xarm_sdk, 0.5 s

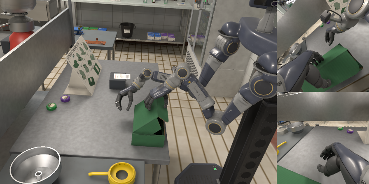R 631 -64 85, 4 66 -75, 100 -6 0, 25, tips 15 27 124, 21 67 125, 4 66 125, -12 67 121, -28 69 109. L 463 16 165, -7 1 -100, -100 7 7, 70, tips 15 -4 124, 21 -88 125, 4 -89 125, -13 -84 121, -28 -85 109. Base. Camera 628 972 840, -6 -85 -53, -100 3 6
right.set_servo_cartesian([630.7, -64.3, 85.3, 179.9, -41.2, 86.4])
right.set_gripper_position(222)
right.move_thumb(15.1, 26.5, 124.4)
right.move_index(21.3, 66.8, 125.5)
right.move_middle(3.9, 66.3, 125.2)
right.move_ring(-12.2, 67.2, 121.5)
right.move_little(-27.8, 68.9, 109.0)
left.set_servo_cartesian([463.5, 15.7, 164.5, 176.0, 0.1, -94.0])
left.set_gripper_position(616)
left.move_thumb(14.8, -4.1, 124.4)
left.move_index(20.7, -88.3, 125.0)
left.move_middle(4.3, -88.9, 125.3)
left.move_ring(-12.5, -84.2, 121.3)
left.move_little(-27.7, -84.7, 108.9)
base.move(0.0, 0.0, 0.0)

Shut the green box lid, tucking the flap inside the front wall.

right.set_servo_cartesian([610.9, -21.7, 58.5, 180.0, -42.1, 92.0])
right.move_thumb(15.1, 26.6, 124.4)
right.move_middle(3.9, 66.5, 125.3)
right.move_little(-27.9, 69.1, 109.0)
left.set_servo_cartesian([471.0, 15.5, 151.3, 179.8, -0.2, -94.0])
left.set_gripper_position(600)
left.move_thumb(14.4, -4.6, 124.4)
left.move_index(20.7, -87.2, 125.2)
left.move_middle(4.3, -87.2, 125.3)
left.move_ring(-12.5, -84.2, 121.2)
left.move_little(-27.7, -84.7, 109.7)
base.move(0.1, -0.2, 0.0)
